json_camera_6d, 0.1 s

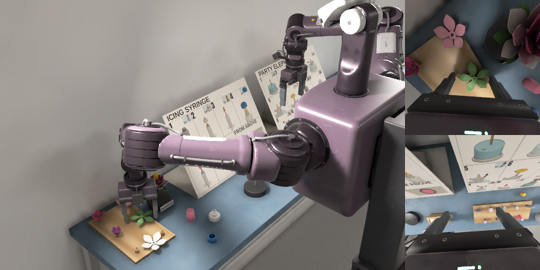R 342 -144 1676, 3 87 50, 70 -38 61, 110. L -192 249 1361, 3 87 50, 99 -10 12, 80. Base. Camera 922, -3 -87 -50
{"right": {"position": [0.342, -0.144, 1.676], "rotation": [-0.717, -0.329, 0.615, 0.697, -0.376, 0.611], "gripper": 0.110}, "left": {"position": [-0.192, 0.249, 1.361], "rotation": [-0.155, -0.489, 0.858, 0.987, -0.105, 0.119], "gripper": 0.080}, "base": [0.000, 0.000, 0.000]}

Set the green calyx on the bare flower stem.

{"right": {"position": [0.342, -0.144, 1.676], "rotation": [-0.717, -0.329, 0.615, 0.697, -0.376, 0.611], "gripper": 0.110}, "left": {"position": [-0.192, 0.249, 1.361], "rotation": [-0.155, -0.490, 0.858, 0.987, -0.104, 0.119], "gripper": 0.064}, "base": [0.000, 0.000, 0.000]}
